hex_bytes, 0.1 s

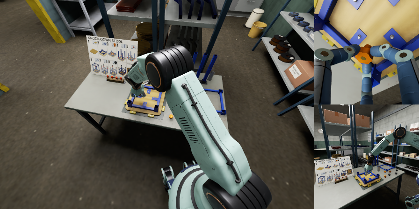R -129 681 537, -2 96 29, -3 29 -96, 22, tips 0 -21 145, 13 8 144, -18 11 145. Base. Camera 783, 0 84 55, 100 0 0

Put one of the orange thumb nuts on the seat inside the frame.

7F97BE85F7E57598A9F3280080D7ED7ED7F37ED80D7FA7ED800800800
